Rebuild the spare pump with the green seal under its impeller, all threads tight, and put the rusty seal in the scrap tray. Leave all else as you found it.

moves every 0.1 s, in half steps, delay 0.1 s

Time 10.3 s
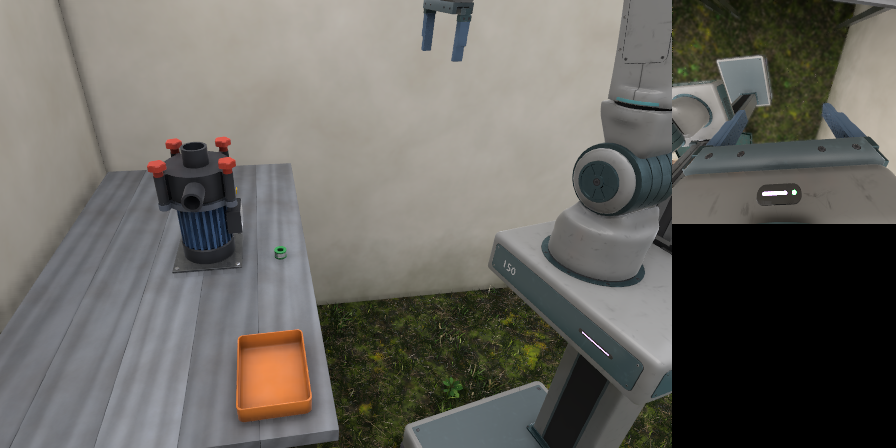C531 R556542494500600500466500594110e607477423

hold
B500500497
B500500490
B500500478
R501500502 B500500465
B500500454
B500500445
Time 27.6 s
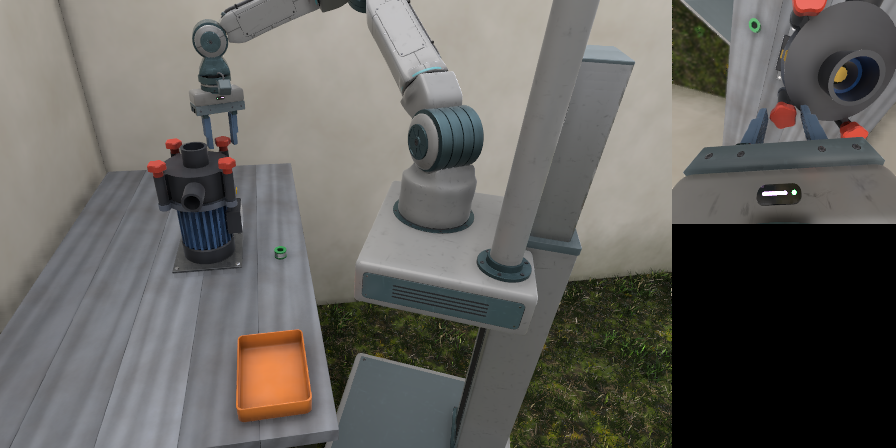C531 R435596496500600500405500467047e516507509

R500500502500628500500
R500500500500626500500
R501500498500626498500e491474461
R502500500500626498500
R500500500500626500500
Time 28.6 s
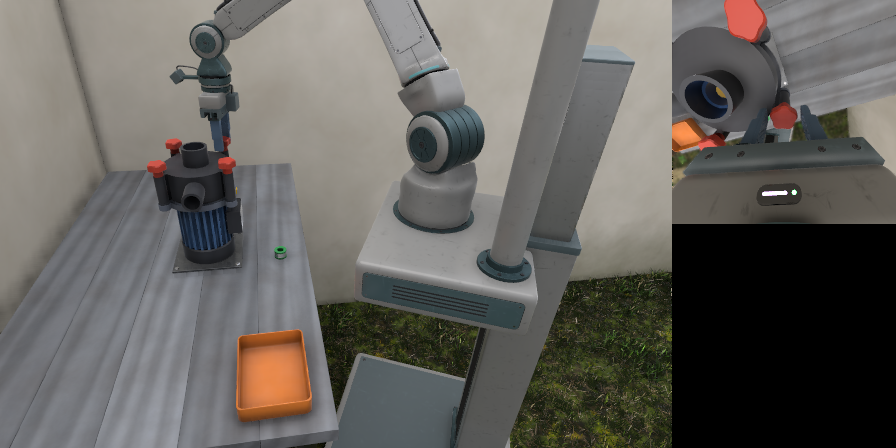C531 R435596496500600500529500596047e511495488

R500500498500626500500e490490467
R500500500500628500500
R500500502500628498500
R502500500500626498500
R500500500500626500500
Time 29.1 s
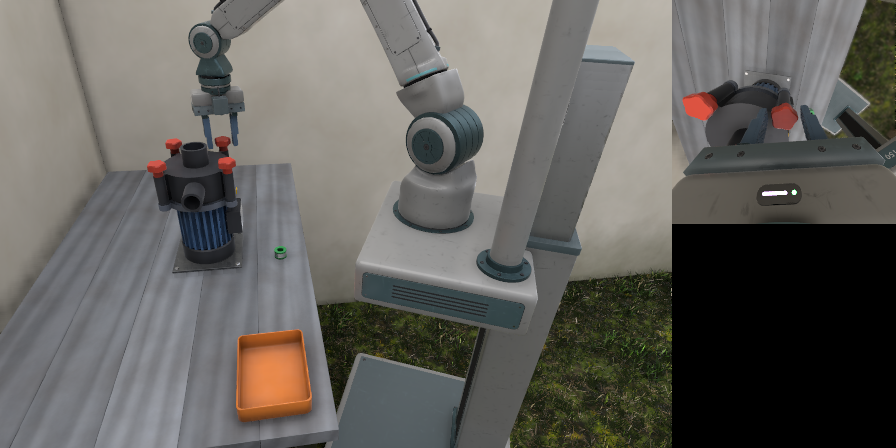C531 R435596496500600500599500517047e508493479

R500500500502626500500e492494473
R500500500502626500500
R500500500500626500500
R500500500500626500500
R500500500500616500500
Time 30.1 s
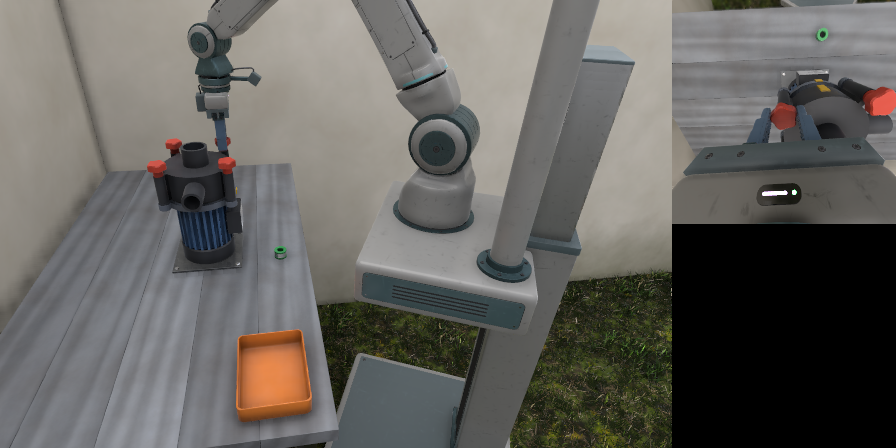C531 R434596496500600500521500402036e504492470

R500500500500488500500
R500500500500446500500
R500500500500400500500e510502526
R500500500500376500500
R500500500500372500500
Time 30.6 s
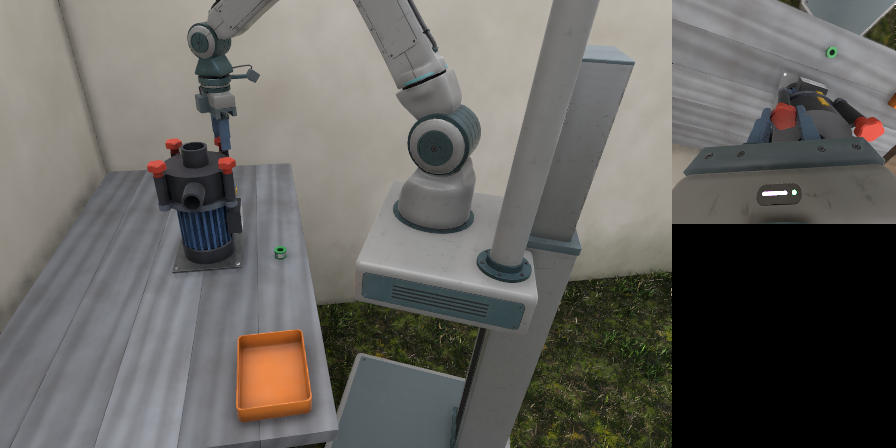C531 R434596496500600500570500428036e506492474

R500500500500370500500
R500500500500370500500e514504534
R500500500500370500500
R500498500498370500500
R500498500498370500500
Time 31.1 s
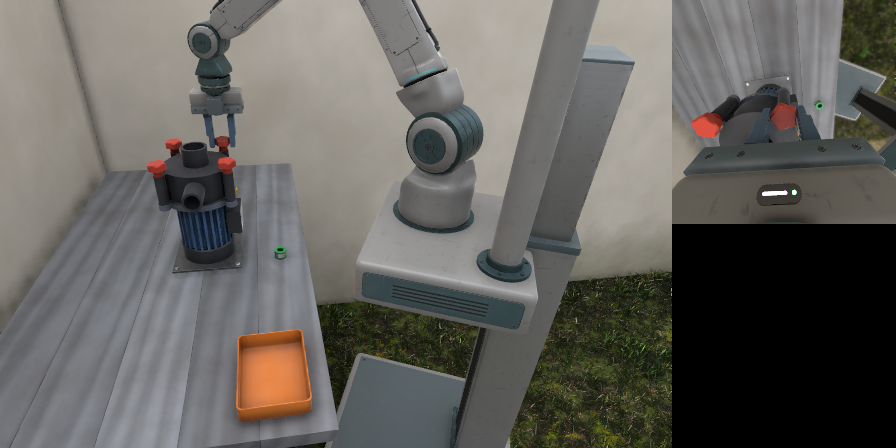C531 R435596496500600501595499532036e509493481

R500498500498370500500
R500498500498370500500e513512540
R500498500498370500500
R500498500498372500500
R500498500498372500500e514518544
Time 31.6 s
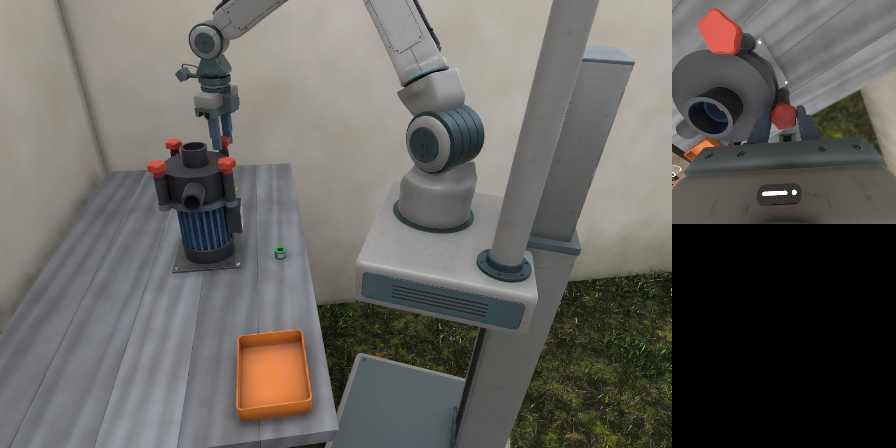C531 R435596496500600501512499599036e512496490

R500498500498370500500
R500498500498370500500
R500498500498370500500
R500498500498372500500e511530549
R500496500498372500500
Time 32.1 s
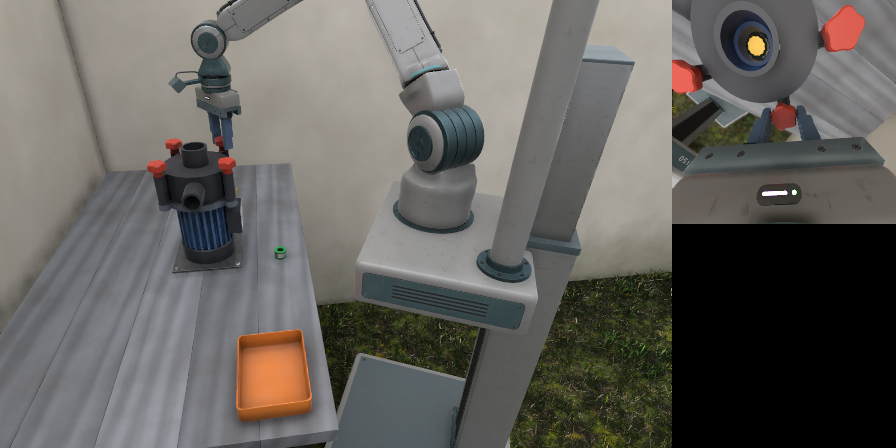C531 R435596496500600501415499553036e515501501

R500496500500370500500
R500496500500370500500
R500496500500370500500e507540548
R500496500500370500500
R500496500500370500500
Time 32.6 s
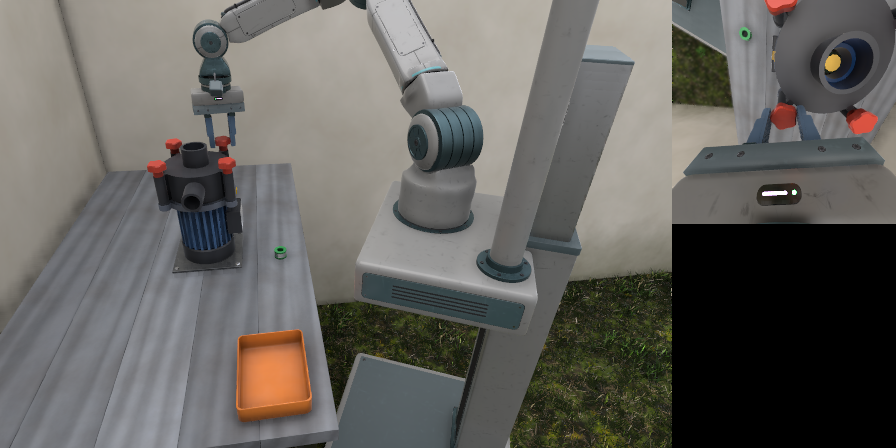C531 R435596496500600500416500447036e517510512

R500496500500370500500e503544540
R500496500500372500500
R500496500500372502500
R500494500500382502500e502540528
R500494500500424502500
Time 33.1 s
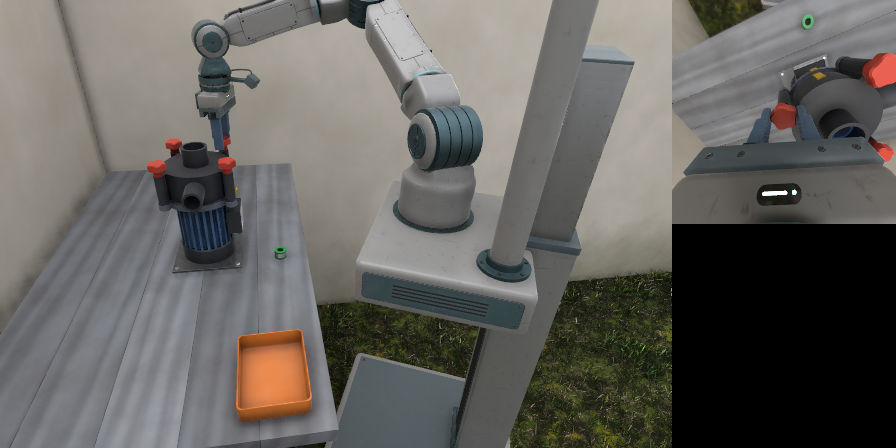C531 R435596496500600500509500400036e518521521

hold
hold
R500500500500500500500
hold
hold
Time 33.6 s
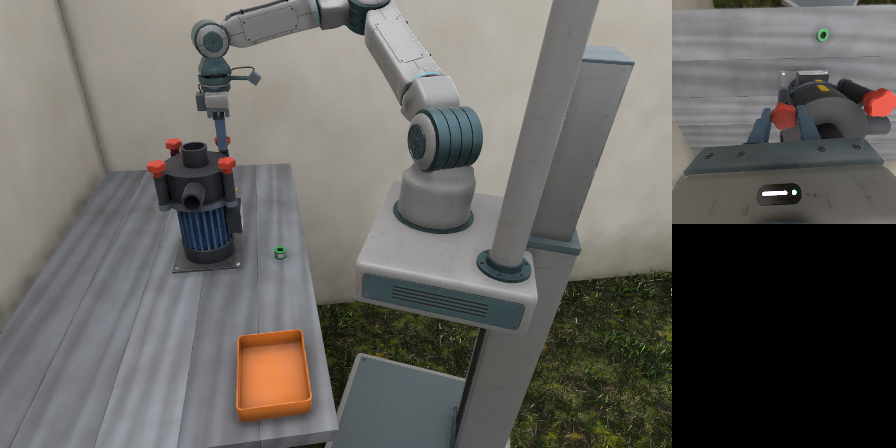C531 R435596496500600500522500403036e517523522

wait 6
R500500500500500500511
hold
hold
hold
R500498500500514500500
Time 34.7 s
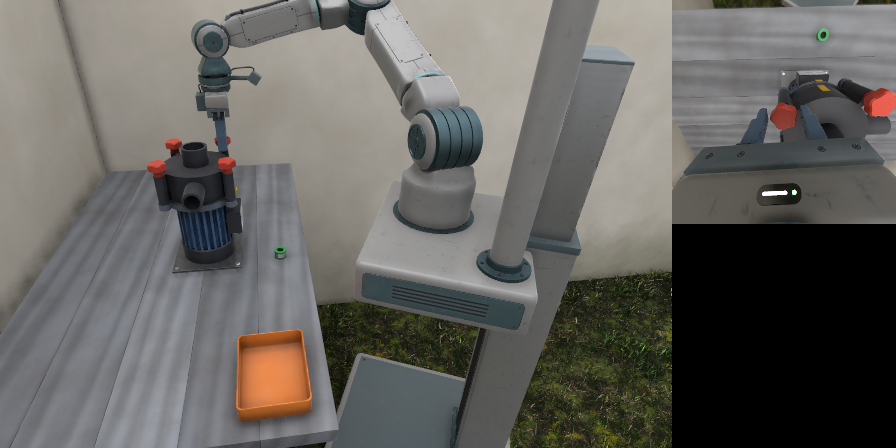C531 R435596496500600500522500403047e517523522

R500498500500560500500
R500496500500604500500
R500496500500626500500e501456467
R500498500500628500500
R500500500500630500500
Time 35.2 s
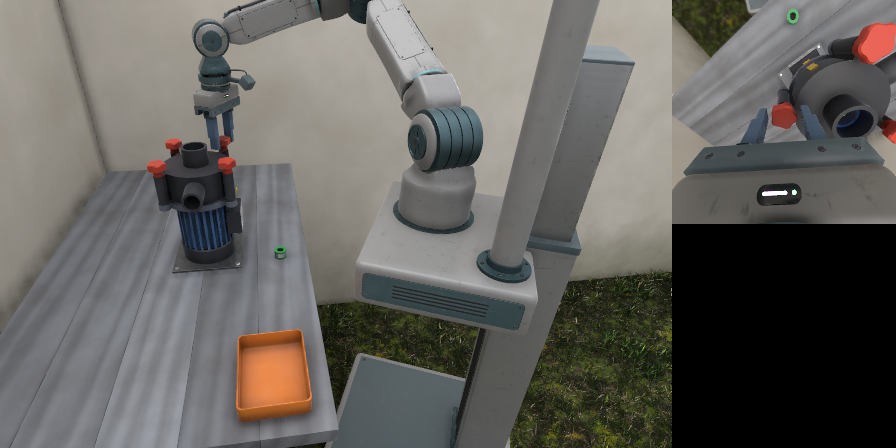C531 R435596496500600500444500417047e518514516

R500500500500630500500e495460460
R500500498500630498500
R500500500500628498500
R500498500500628500500
R500498500500630500500e492468459
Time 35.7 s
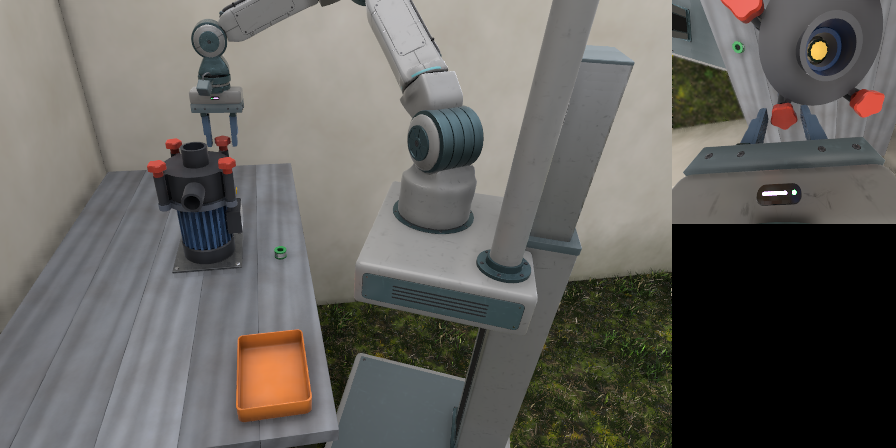C531 R434596496500600500401500514047e516504505

R500500500500630500500
R500502500500630500500
R500500500500628500500
R502500500500628498500e489480461
R500500500500630498500
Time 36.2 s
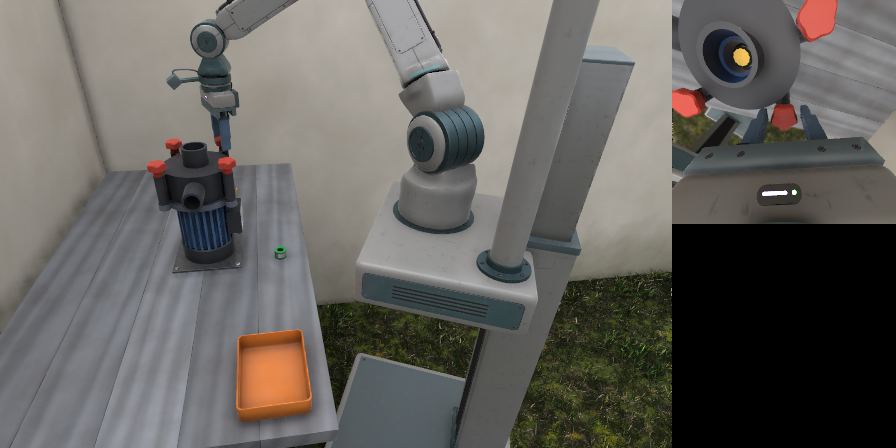C531 R435596496500600500470500595047e513498494

R500500500500630498500
R500498500500630500500
R500500500500628500500e490488467
R500502500500628500500
R500502500500630500500
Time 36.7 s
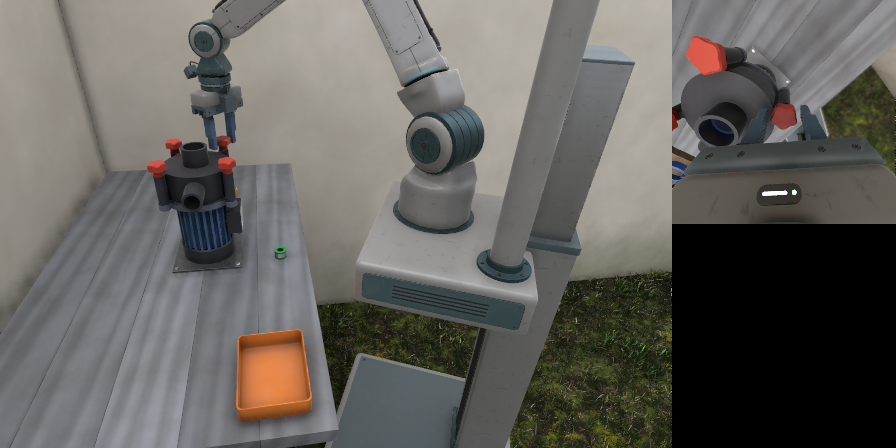C531 R434596496500600500573500568047e510494485

R500500500500630500500
R502498500500630498500e489494472
R502500500500628498500
R500500500502628500500
R500500500502628500500
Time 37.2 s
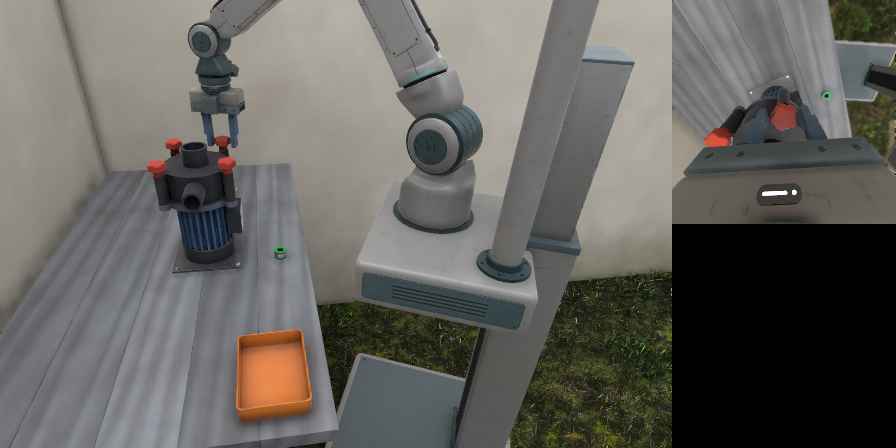C531 R435596496500600500593500463047e507492476

R500500500500630500500
R500500502500630500500e491498478
R500500500500614500500
R500500500500570500500
R500500500500526500480
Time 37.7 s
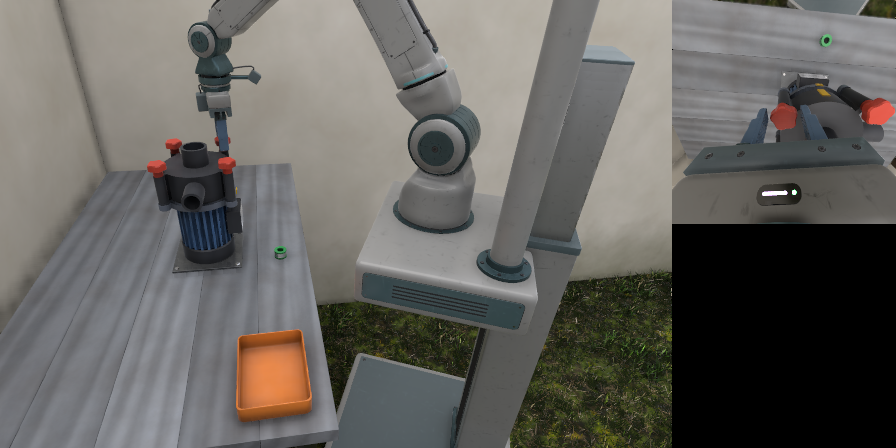C531 R434596496500600500522500402047e505492470

hold
hold
hold
R500500500500484500500
R500500500500440500500
R500500500500396500500
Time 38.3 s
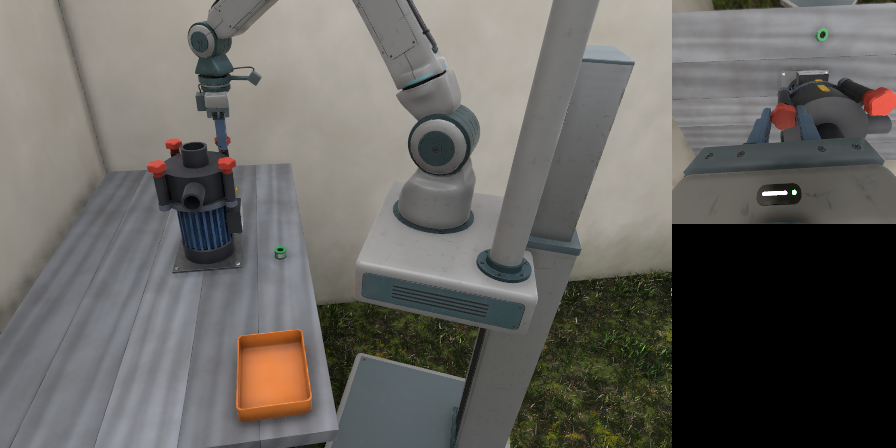C531 R435596496500600500528500404036e505492471

R500500500500374500500
R500500500500372500500e514504532
R500500500500372500500
R500500500500370500500
R500500500500370500500
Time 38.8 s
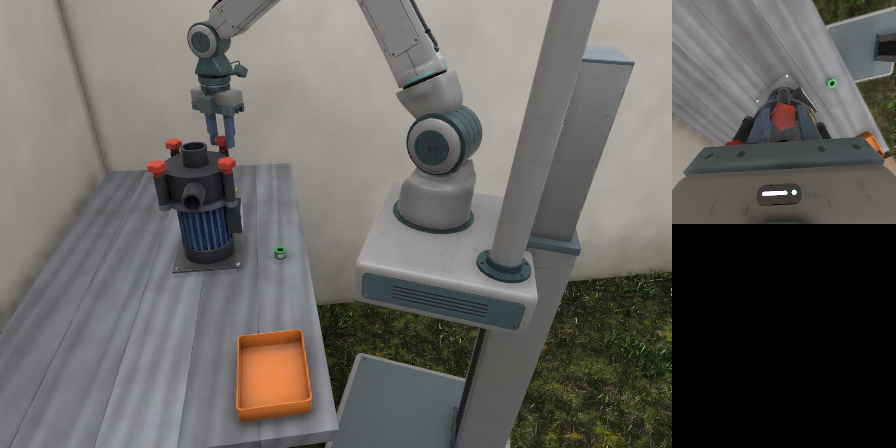C531 R435596496500600500598500479036e508493478

R500500500498370500500
R500498500498370500500e515508538
R500498500499370502500
R500498500499370502500
R500498500498370500500
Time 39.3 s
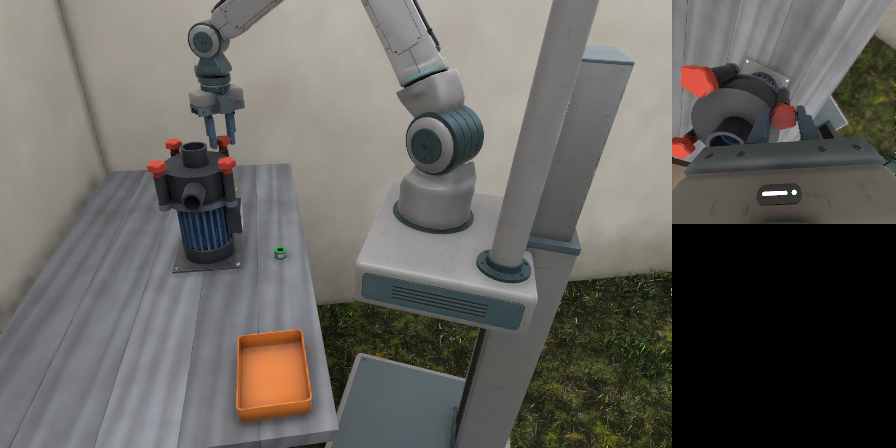C531 R435596496500600501561499579036e511495486

R500498500498372500500e514516542
R500498500498372500500
R500498500498370500500
R500498500498370500500e513522546
R500498500498370500500
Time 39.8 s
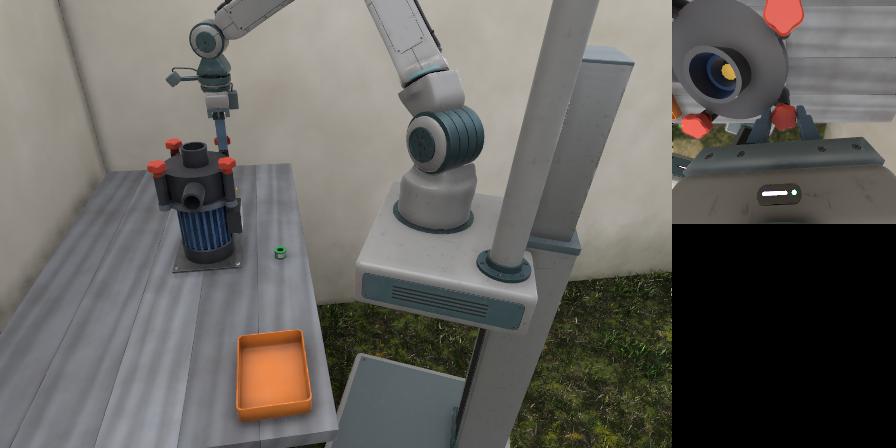C531 R435596496500600501455499589036e514499496

R500496500498372500500
R500496500498370500500e511532547
R500496500500370500500
R500496500500370500500
R500496500500372500500e507538548
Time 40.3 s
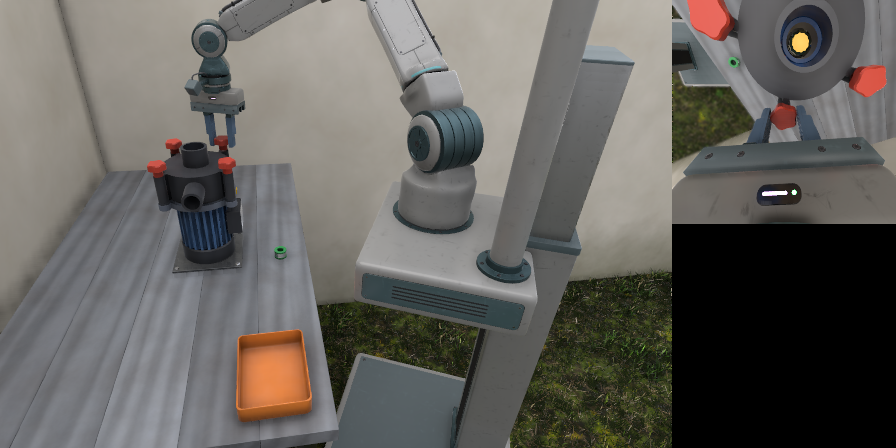C531 R435596496500600500400500498036e516506508

R500496500500370500500
R500496500500370500500
R500496500500370500500
R500496500500370502500e503546538
R500496500500370502500
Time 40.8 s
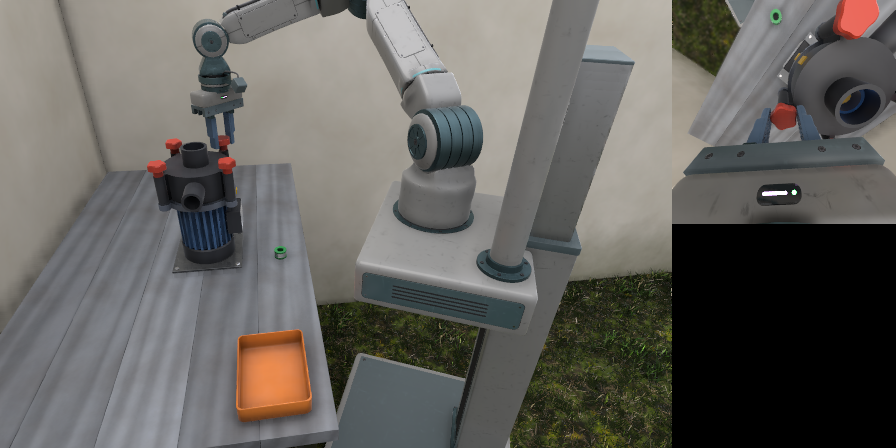C531 R435596496500600500459500409036e518517518

R498494500500386502500
R498494500500430502500
hold
hold
R500500500500500500500
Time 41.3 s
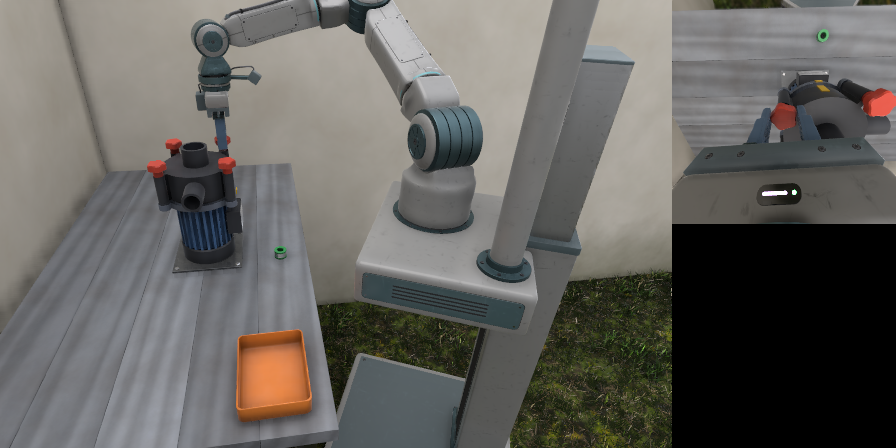C531 R435596496501600500523500403036e518522522

hold
hold
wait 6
R500500500500500500511
hold
hold
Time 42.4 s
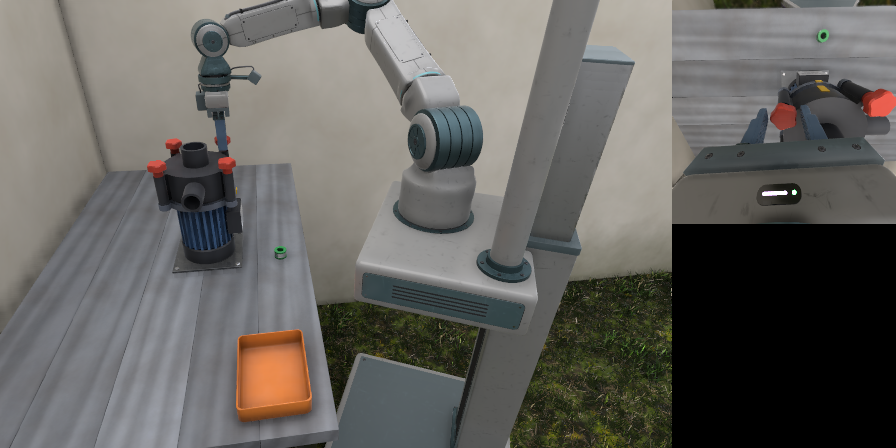C531 R435596496501600500523500403047e517522522

hold
R500498500500518500500
R500496500500562500500
R500496500500602500500
R500498498500620500500e501460471
R500500498500622500500
